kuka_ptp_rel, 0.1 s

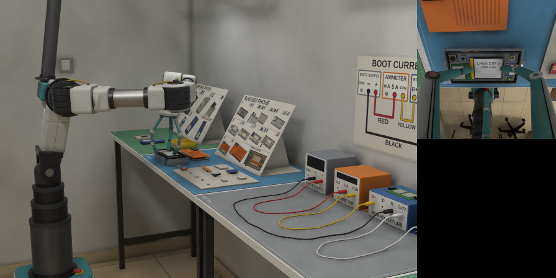R joints 100 33 -88 100 -83 95 8, 486 -47 51, -10 0 -100, -52 -85 5, 74, tips 0 -44 200, 38 21 200, -37 21 199. Torso joints 242. Base. Camera -232 -2102 518, 40 90 -19, 91 -41 0

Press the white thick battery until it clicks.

PTP_REL {A1 0.05, A2 -0.01, A3 0.05, A4 -0.03, A5 0.06, A6 0.08, A7 -0.01}
GRIP(75.9)
SET_thumb({thumb_x 0.0, thumb_y 1.2, thumb_z -0.5})
